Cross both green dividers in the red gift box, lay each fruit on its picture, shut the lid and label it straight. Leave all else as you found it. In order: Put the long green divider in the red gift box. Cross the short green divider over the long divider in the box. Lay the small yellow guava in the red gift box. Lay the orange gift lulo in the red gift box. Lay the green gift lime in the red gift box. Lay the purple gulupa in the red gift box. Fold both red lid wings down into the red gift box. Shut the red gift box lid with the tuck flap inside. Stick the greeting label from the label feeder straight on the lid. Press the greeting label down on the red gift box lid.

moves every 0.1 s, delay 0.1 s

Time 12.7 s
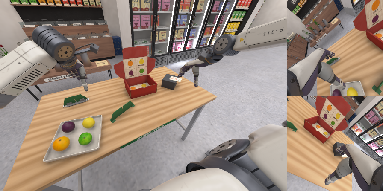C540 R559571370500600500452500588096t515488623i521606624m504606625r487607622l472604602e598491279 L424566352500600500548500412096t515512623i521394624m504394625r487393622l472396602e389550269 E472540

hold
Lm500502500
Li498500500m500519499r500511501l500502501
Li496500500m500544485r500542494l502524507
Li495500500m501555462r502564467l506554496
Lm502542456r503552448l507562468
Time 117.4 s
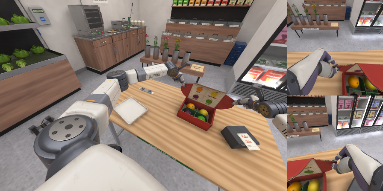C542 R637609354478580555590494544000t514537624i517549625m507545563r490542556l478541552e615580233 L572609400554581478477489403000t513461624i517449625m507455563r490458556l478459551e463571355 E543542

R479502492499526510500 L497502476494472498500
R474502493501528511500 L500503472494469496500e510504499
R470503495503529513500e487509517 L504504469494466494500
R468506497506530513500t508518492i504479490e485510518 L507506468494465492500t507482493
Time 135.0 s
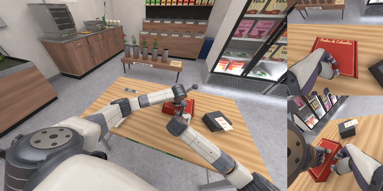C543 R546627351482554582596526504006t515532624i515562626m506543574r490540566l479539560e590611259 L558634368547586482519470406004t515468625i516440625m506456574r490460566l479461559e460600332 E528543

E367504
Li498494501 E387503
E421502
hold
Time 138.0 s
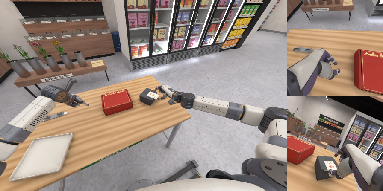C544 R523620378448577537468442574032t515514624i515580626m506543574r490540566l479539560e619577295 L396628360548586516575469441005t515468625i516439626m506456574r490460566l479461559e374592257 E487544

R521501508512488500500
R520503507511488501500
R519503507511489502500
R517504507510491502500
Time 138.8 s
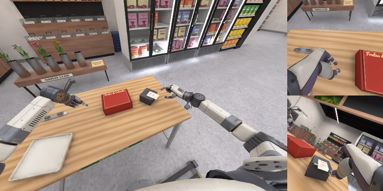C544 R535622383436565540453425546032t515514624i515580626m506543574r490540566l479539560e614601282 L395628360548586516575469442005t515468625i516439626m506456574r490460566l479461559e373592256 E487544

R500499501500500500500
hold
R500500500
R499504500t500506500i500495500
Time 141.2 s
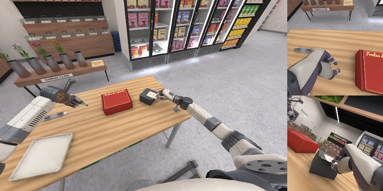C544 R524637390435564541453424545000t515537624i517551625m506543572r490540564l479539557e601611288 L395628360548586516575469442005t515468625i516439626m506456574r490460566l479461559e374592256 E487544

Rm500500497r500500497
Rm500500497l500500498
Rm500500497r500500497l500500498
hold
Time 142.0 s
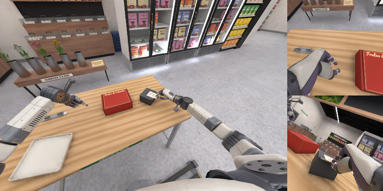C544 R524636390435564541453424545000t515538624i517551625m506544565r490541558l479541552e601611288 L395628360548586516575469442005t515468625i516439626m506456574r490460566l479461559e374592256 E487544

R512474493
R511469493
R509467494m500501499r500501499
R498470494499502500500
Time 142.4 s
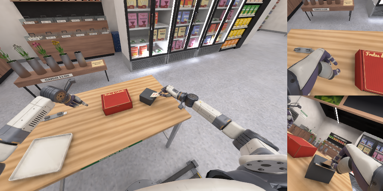C544 R528627387435564541453424546000t515538623i517549625m506544563r490542557l478541551e608605287 L395628360548586516575469441005t515468625i516439626m506456574r490460566l479461559e373592256 E487544

R485476494498506500500
R468482495497509500500
R455486497497510500500
R447489500497511500500
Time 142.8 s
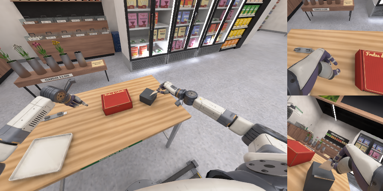C544 R523616385438566543456426551000t515538623i517549625m506545562r490542556l478541551e613596289 L395628360548586516575469442005t515468625i516439626m506456574r490460566l479461559e373592256 E487544

R445491501497511498500e481477541
R444493502496511497500e472482542
R444495502495510496500
R444494503494510496500
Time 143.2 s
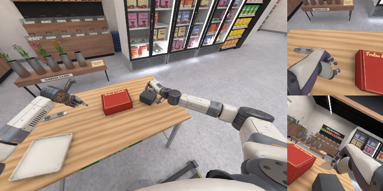C544 R499612385448569549464430561000t515538623i517549625m506545562r490542556l478541551e606588304 L395628360548586516575469442005t515468625i516439626m506456574r490460566l479461559e373592256 E487544

R443495503494510496500
R443495504494511495500e444498534
R442494503493511495500e437496532
R444493503493511495500e435495526
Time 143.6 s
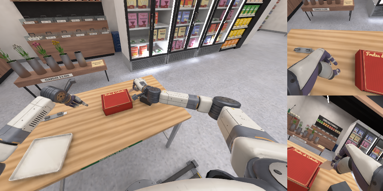C544 R476611386459577550470437572000t515538623i517549625m506545562r490542556l478541551e586587319 L395628360548586516575469442005t515468625i516439626m506456574r490460566l479461559e373592256 E487544

R444495501492511496500e432496520
R443497500492512496500e428496514
R446499500492512496500e428491509
R454501500493512497500e436489504
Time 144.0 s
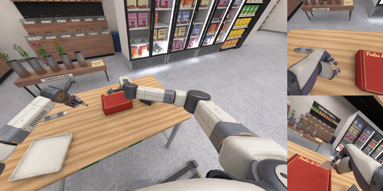C544 R456609387470583547477446581000t515538623i517549625m506545562r490542556l478541551e559584327 L395628360548586516575469442005t515468625i516439626m506456574r490460566l479461559e373592256 E487544

R465504499494511498500e448492499
R481504499496507499500
hold
hold
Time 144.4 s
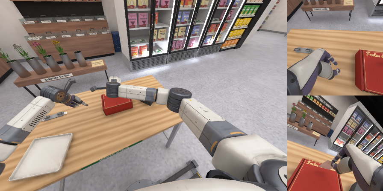C544 R442610386480588543488455588000t515538623i517549625m506545562r490542556l478541551e538581327 L395628360548586516575469442005t515468625i516439626m506456574r490460566l479461559e374592256 E487544

R501500500
hold
R500503500500499499500
R500508501501498497500
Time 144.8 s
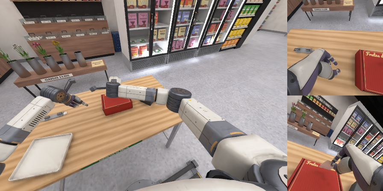C544 R442610386480588543488455588000t515538623i517549625m506545562r490542556l478541551e537581327 L395628360548586516575469442005t515468625i516439626m506456574r490460566l479461559e374592256 E487544

R501513501502497496500
R501515498501498497500
R502514495499499498500
R504513490498500499500
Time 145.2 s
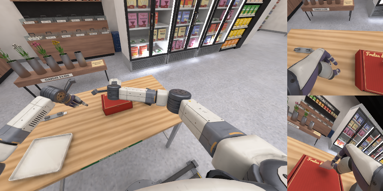C544 R442615386482588543483454587000t515538623i517549625m506545562r490542556l478541551e537583327 L395628360548586516575469442005t515468625i516439626m506456574r490460566l479461559e373592256 E487544

R505511487497500499500
R506512486496500498500t502508498r500501499
R505513487495500498500
R504514489494500498500
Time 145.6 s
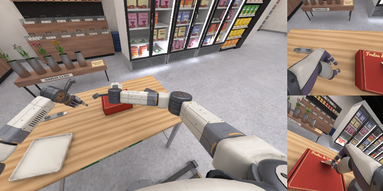C544 R444620381484591539482458589000t515538624i517549625m506545562r490543556l478541551e539586326 L395628360548586516575469442005t515468625i516439626m506456574r490460566l479461559e373592256 E487544

R503514492493500498500e500500500
R502512495494500497500
R501508497496500498500
R500504498
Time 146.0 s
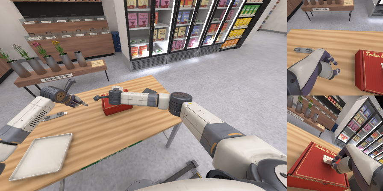C544 R446626377488594532481466592000t515538624i517549625m506545562r490543556l478541551e540586326 L395628360548586516575469442005t515468625i516439626m506456574r490460566l479461559e373592256 E487544

hold
hold
R500503499498500499500
R501507498497500499500
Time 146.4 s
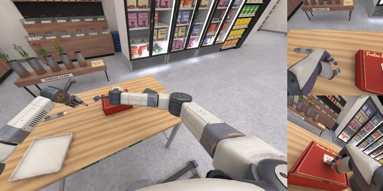C544 R446627377488594531481468593000t515538624i517549625m506545562r490543556l478541551e539587326 L395628360548586516575469442005t515468625i516439626m506456574r490460566l479461559e373592256 E487544

R501508498496500499500
R501507499497500499500
R500504499498500499500
hold
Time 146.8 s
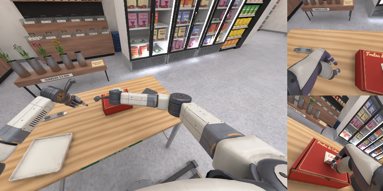C544 R446630376489596526480472594000t515538624i517549625m506545562r490543556l478541551e539587325 L395628360548586516575469442005t515468625i516439626m506456574r490460566l479461559e374592256 E487544

hold
hold
R500501501497500500500t501504499i501495498
R500502501494500499500t499500500i500499500
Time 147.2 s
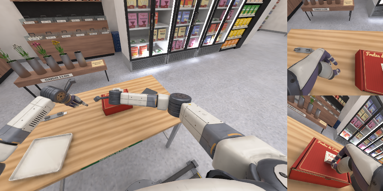C544 R446630376490596525480473594000t515538624i517549625m506545562r490543556l478541551e539587325 L395628360548586516575469442005t515468625i516439626m506456574r490460566l479461559e373592256 E487544

R501502502492500498500t500498500i500502500
R501503503491500498500t500496500i499504500
R502504503490500498500t500490500i498514500m500499503r500499502l500499501
R502504503490500498500t500488500i498515500r500496503l501497503
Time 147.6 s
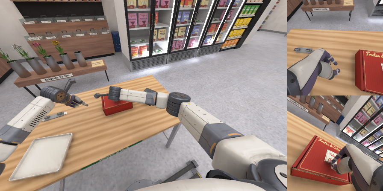C544 R446631376492598516480483596000t516536624i517550625m506545562r490543556l478541551e537586325 L395628360548586516575469442005t515468625i516439626m506456574r490460566l479461559e374592256 E487544

R501504503491500498500t499488500i499511500m500500505r500498506l500498505
R501503503492500498500t498492500m500497505r500499504l500499503
R501503502493500498500m500499507r500500503l500500502
R501502501494500499500r500500502l500501503
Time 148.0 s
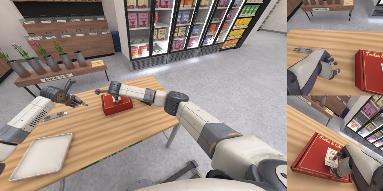C544 R447633377495600501480498598017t516522624i515565625m507543569r490540561l478539555e535585325 L395628360548586516575469442005t515468625i516439626m506456574r490460566l479461559e374592256 E487544

R501502501494500499500t498501500m500501504r500500502
R501502501495500499500t498502500r500500502
Rt498503500r500500502l501500501
R501501501499500500500t499503500i500498500r500500503l501499501
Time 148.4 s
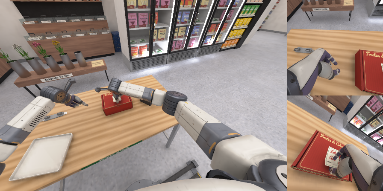C544 R447634377496600494480505598017t516522624i515565625m507543573r490540563l478540558e533584325 L395628360548586516575469442005t515468625i516439626m506456574r490460566l479461559e374592256 E487544

Rt500507499i501494499m500500499r500501500l501499500
Rt500512497i501490497m500500497r500500497l500500497
Rr500500497l501500497
Rt500510498i501494498m500500497r500500497
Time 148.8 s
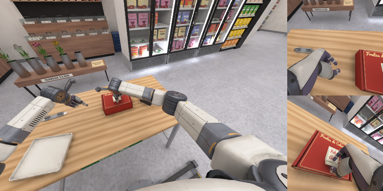C544 R447633377496600494480506598007t516529623i516557623m507543572r490540563l479539557e532584325 L395628360548586516575469441005t515468625i516439626m506456574r490460566l479461559e373592256 E487544

Rm500500497r500500497l501501498
R500501501m500500497l500501498
R500501501t500504499i500499500m500500497r500500497l500500498
Rt500504499i500498500m500500497r500501497l500500498
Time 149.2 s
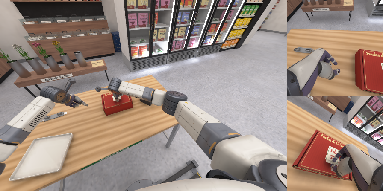C544 R447633377496600494479505598000t516533622i517554622m507543568r490540560l479540555e532584325 L395628360548586516575469441005t515468625i516439626m506456574r490460566l479461559e373592256 E487544

Rt500504499m500500497l500501498
Rt500504500i500498500m500500497l500501498
Rt500504500i500498500m500501498r499501498
Rt500502500r500501499
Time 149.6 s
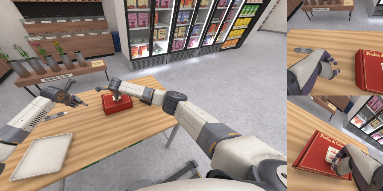C544 R447633377496600494480505598000t516535622i517552622m507543565r490541557l479541552e532584325 L395628360548586516575469442005t515468625i516439626m506456574r490460566l479461559e373592256 E487544

R500502499t500500499i500500499m500500501r500500501l500500501
R501502497t500498500i500502500
R501501495t500496500i500504500
R501500495t500492500i499509501m500499502l500499501
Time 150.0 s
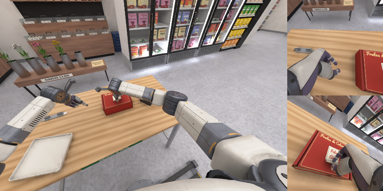C544 R447633377496600494480505598000t516535622i517553622m507544565r490541558l478541552e533584325 L395628360548586516575469442005t515468625i516439626m506456574r490460566l479461559e374592256 E487544

R500499495500499500500t500481501i499521502m500501503r500499504l500500502
R500500495t499478501i498525502m500500504l500500502
R501500495t499478501i498524501m499500506l501498503
R501500496t499484501i499518501m499500506r500500502l501498503
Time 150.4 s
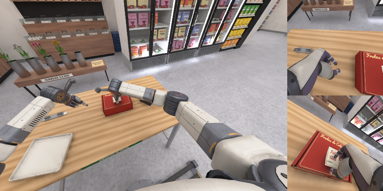C544 R448633375496600494479505598027t516518623i515576624m507544569r490540561l478541554e534585325 L395628360548586516575469442005t515468625i516439626m506456574r490460566l479461559e374592256 E487544

R500499497t500499501i500503501r500500502l501499503
R500498499t500507501i500494501m500500502l500500502
R500492501501500500500i500491500r500500502l500500502
R498488506502500500500t500505500i500494500r500500502
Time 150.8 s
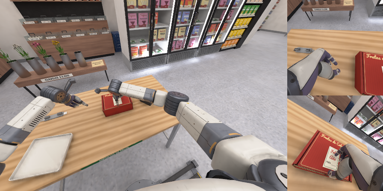C544 R448633374496600494479505598035t515513624i515582626m506544574r490540564l479539558e535585325 L395628360548586516575469442005t515468625i516439626m506456574r490460566l479461559e374592256 E487544

R495492513504500501500l500500502
R492499517505500501500r500500502
R493502517505500501500
R495502512504500501500
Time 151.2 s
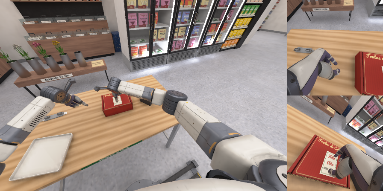C544 R446630379495600499479500598029t515516624i515578625m506543574r491540566l479539560e532584325 L395628360548586516575469442005t515468625i516439626m506456574r490460566l479461559e373592256 E487544

R498501506
R499500502
hold
hold
R502503494
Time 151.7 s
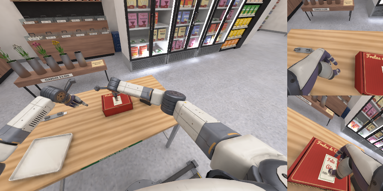C544 R445631382494600502479497598029t515516624i515578625m506543574r491540566l479539560e530583325 L395628360548586516575469442005t515468625i516439626m506456574r490460566l479461559e373592256 E487544

R504506490
R504508491
R501507497
R500506500
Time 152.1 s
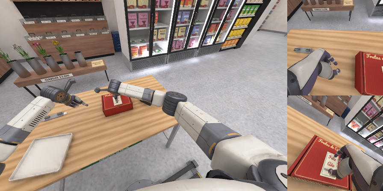C544 R446633379494600502479497598029t515516624i515578625m506543574r491540566l479539560e533585325 L395628360548586516575469441005t515468625i516439626m506456574r490460566l479461559e373592256 E487544

hold
R500502500
hold
hold
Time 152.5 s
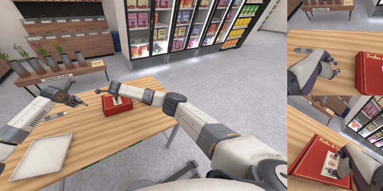C544 R446634379494600502479497598029t515516624i515578625m506543574r491540566l479539560e533586325 L395628360548586516575469442005t515468625i516439626m506456574r490460566l479461559e374592256 E487544

Ri500499500
R500502500
R500503500
R500504500
R500500500500500500500
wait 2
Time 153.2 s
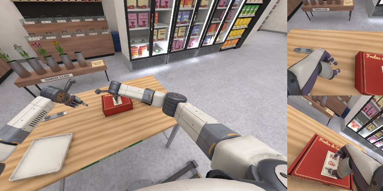C544 R446634379494600502479497598029t515516624i515577625m506543574r491540566l479539560e533586325 L395628360548586516575469442005t515468625i516439626m506456574r490460566l479461559e373592256 E487544

hold
Rt500501500
hold
R500499500 L499500500
R500491500 L493500499
R500480500499501499500 L486500497
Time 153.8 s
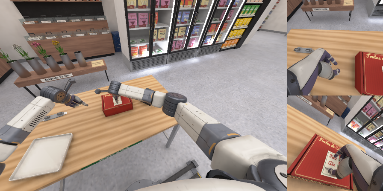C544 R446634379494600502479497598029t515516624i515577625m506543574r491540566l479539560e533586325 L394628360548586516575469441005t515468625i516439626m506456574r490460566l479461559e373592256 E487544

R503472501 L478500494
R508470501 L472500493
R519470504 L469500493
R529469506 L470500494
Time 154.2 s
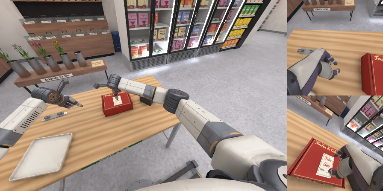C544 R448623379495600502480497598028t515517624i515577625m506543574r491540566l479539560e534582326 L385628358548586516575469442005t515468625i516439626m506456574r490460566l479461559e372590253 E487544

R538468509500500500500e536488508 L475500494
R542468510e538484508 L482500496
R541469509 L490500498
R538471509 L496500499
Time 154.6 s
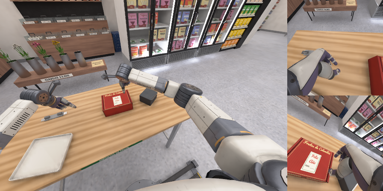C544 R463610383495600502480497598028t515517624i515577625m506543574r491540566l479539560e547577330 L376628355548586516575469442005t515468625i516439626m506456574r490460566l479461559e369589250 E487544

R533475508
R530476508
R528478507
R526480506
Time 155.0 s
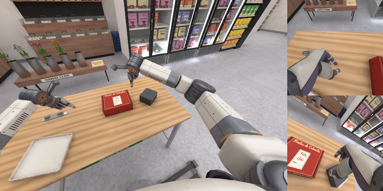C544 R477599386495600502480497598028t515517624i515577625m506543574r491540566l479539560e559573331 L375628355548586516575469442005t515468625i516439626m506456574r490460566l479461559e369589249 E487544

R521485505
R514490503
R507495501
hold
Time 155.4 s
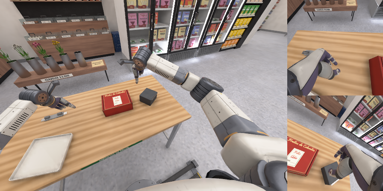C544 R484594388495600502480497598028t515517624i515577625m506543574r491540566l479539560e565570330 L375628355548586516575469442005t515468625i516439626m506456574r490460566l479461559e369589249 E487544

hold
hold
hold
hold
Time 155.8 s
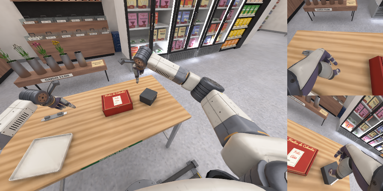C544 R485593388495600502480497598028t515517624i515577625m506543574r491540566l479539560e565570330 L375628355548586516575469442005t515468625i516439626m506456574r490460566l479461559e369589249 E487544

hold
hold
hold
hold
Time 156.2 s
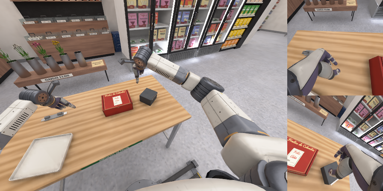C544 R484593388495600502480497598028t515517624i515577625m506543574r491540566l479539560e565570330 L375628355548586516575469442005t515468625i516439626m506456574r490460566l479461559e369589249 E487544

done
